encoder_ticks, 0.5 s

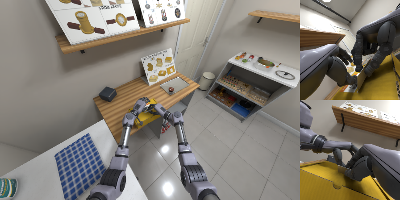R joints 34 -6 60 78 -50 -63, 686 7 106, 31 73 -61, 60 34 72, 4, tips 15 35 125, 21 54 127, 5 55 125, -12 42 56, -28 40 51. L joints 32 -11 65 62 -29 -70, 738 24 113, 66 -40 -64, -54 34 -77, 43, tips 15 -19 124, 23 -77 125, 5 -78 125, -14 -79 122, -35 -79 110. Torso joints 652. Base. Head 0 50. Camera 237 0 766, 64 0 -77, 0 -100 0
2437,1985,2728,2937,1480,1332,4,15,35,125,21,54,127,5,55,125,-12,42,56,-28,40,51,2407,1927,2790,2751,1719,1251,43,15,-19,124,23,-77,125,5,-78,125,-14,-79,122,-35,-79,110,652,0,0,2048,2049,2617

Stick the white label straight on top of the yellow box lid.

2434,1985,2733,2935,1479,1335,30,15,20,124,22,65,126,5,65,125,-12,40,66,-27,37,59,2404,1927,2787,2757,1720,1244,60,14,-2,124,23,-76,125,5,-78,125,-14,-78,122,-34,-79,110,652,0,0,2048,2049,2617
